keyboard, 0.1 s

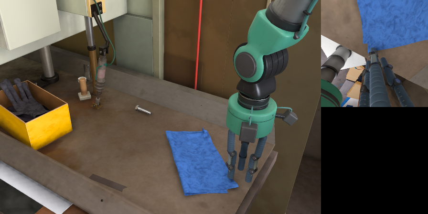R 194 569 600, 0 100 0, -69 0 72, 33. Camera 610, 0 54 84, 100 0 0

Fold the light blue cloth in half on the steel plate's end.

> a1 f5
